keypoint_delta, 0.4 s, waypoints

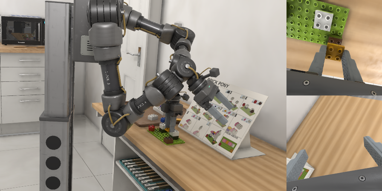R 308 315 1122, 76 63 -17, -36 19 -91, 110. L 154 491 1439, 0 100 0, 44 0 -90, 31. Base. Camera 566, 2 24 97, 100 -7 0

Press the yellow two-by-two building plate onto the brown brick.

R501500502 L500509500487500527514500473 B500500500
